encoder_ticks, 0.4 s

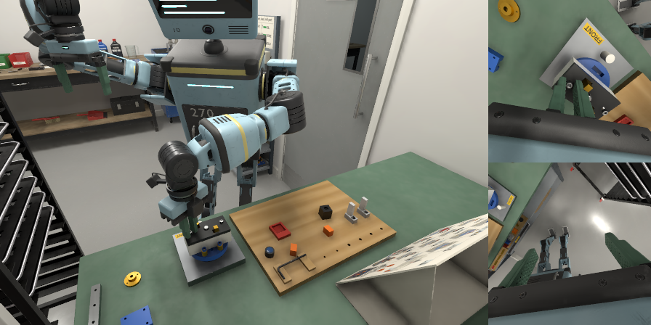R joints 138 47 -84 98 117 -115 58, 410 -257 410, 0 0 -100, 0 -100 0, 110. L joints 111 10 -104 61 -79 82 113, 584 70 115, -1 0 -100, -90 44 1, 14. Torso joints 481. Base. Camera 1008 296 603, -83 -16 -53, -19 98 0
3615,2583,1095,3161,3384,742,2710,110,3310,2163,870,2740,1147,2978,3339,14,481,0,0,2048

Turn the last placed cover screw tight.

3615,2583,1095,3161,3385,742,2710,110,3309,2165,873,2743,1143,2979,3279,0,481,0,0,2048
